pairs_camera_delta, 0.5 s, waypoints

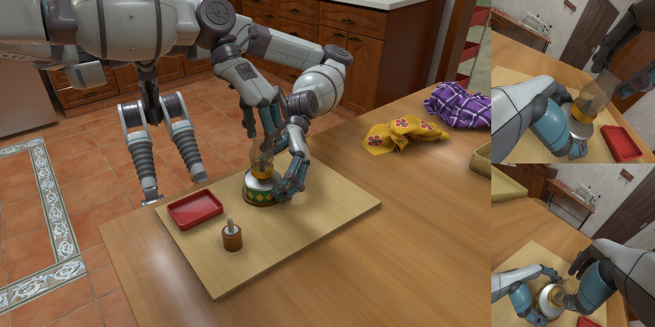R 31 -60 774, 9 82 56, 54 43 -72, 42, tips 21 27 153, 33 90 155, 9 90 155. L 46 40 851, -70 70 -10, -55 -44 71, 84, tips 22 -7 153, 30 -111 155, 6 -111 154. Base. Camera 1388, -7 -82 -57

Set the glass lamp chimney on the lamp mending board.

R: position x=+0 y=+0 z=+0 grip=-17 thumb thumb_x=+0 thumb_y=+7 thumb_z=+0 index index_x=+0 index_y=-11 index_z=+0 middle middle_x=+0 middle_y=-10 middle_z=+0 | L: position x=+0 y=-1 z=+0 rotation rx=+0.0 ry=+0.0 rz=+0.1 grip=-15 thumb thumb_x=+1 thumb_y=-18 thumb_z=-1 index index_x=+0 index_y=+10 index_z=+1 middle middle_x=+0 middle_y=+7 middle_z=+0 | base forward=+0 left=+0 turn_left=+0.0
